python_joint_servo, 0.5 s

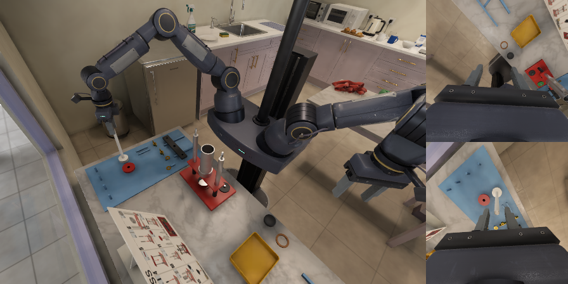R joints 15 44 6 70 -26 65 30, 569 -342 204, 0 0 -100, -50 -87 0, 34. L joints -56 -39 -53 107 -50 99 43, 253 441 365, 0 0 -100, 65 -76 0, 63. Torso joints 589. Base. Camera 713 362 762, -53 -48 -70, -73 67 9
right.servo_j([0.264, 0.766, 0.100, 1.223, -0.459, 1.128, 0.520])
right.gripper.move(0.034)
left.servo_j([-0.982, -0.672, -0.930, 1.873, -0.880, 1.721, 0.757])
left.gripper.move(0.063)
torso.move(0.589)
base.move(0.000, 0.000, 0.000)

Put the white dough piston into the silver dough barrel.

right.servo_j([0.271, 0.795, 0.091, 1.237, -0.464, 1.084, 0.526])
right.gripper.move(0.008)
